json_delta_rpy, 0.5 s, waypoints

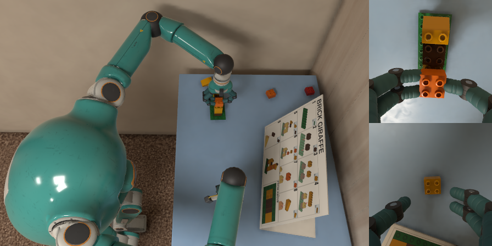R 491 -42 71, 0 -1 -100, -34 94 -1, 55, tips 0 -37 145, 12 35 146, -12 35 146. L 469 377 85, -1 0 -100, 100 5 -1, 25, tips 0 24 129, 12 -18 131, -12 -19 130. Base. Camera 377 -420 1253, -3 51 -86, 100 3 -2

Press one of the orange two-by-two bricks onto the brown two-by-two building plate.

{"right": {"position": {"x": 0.2, "y": -0.2, "z": -0.1}, "thumb": {"thumb_x": 0.0, "thumb_y": -0.5, "thumb_z": 0.2}, "index": {"index_x": 0.0, "index_y": 0.3, "index_z": 0.0}, "middle": {"middle_x": 0.0, "middle_y": 0.3, "middle_z": 0.0}}, "left": {"position": {"x": 0.8, "y": 1.2, "z": -6.6}, "rotation": {"roll": 0.0, "pitch": -0.1, "yaw": 0.1}, "grip": 0.09, "thumb": {"thumb_x": 0.0, "thumb_y": -19.3, "thumb_z": -10.5}, "index": {"index_x": 0.0, "index_y": 16.2, "index_z": -7.5}, "middle": {"middle_x": 0.0, "middle_y": 15.3, "middle_z": -7.3}}}
